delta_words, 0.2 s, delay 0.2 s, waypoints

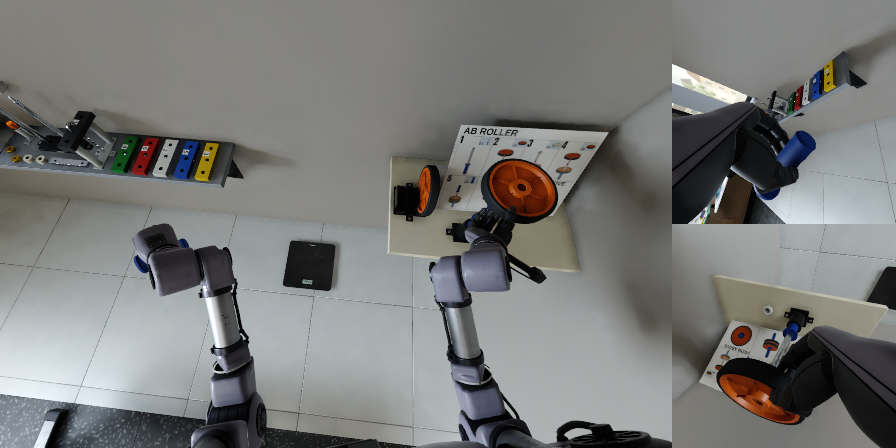R 399 571 250, 58 -3 81, 4 100 1, 21, tips 15 28 124, 22 64 126, 5 64 125, -12 64 122, -30 59 110. L -414 632 182, -44 89 -6, 48 18 -86, 26, tips 15 -26 124, 22 -67 125, 5 -67 125, -12 -43 56, -28 -40 51. Base. Camera 879, 0 93 37, 100 0 0

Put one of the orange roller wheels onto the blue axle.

R down 9 tipaway 0 close 14t503529489i499483494m500493497r500496499l500500500 L right 0 tipaway 0 close 15t502481495i499510497m500510496r500501500l500500500
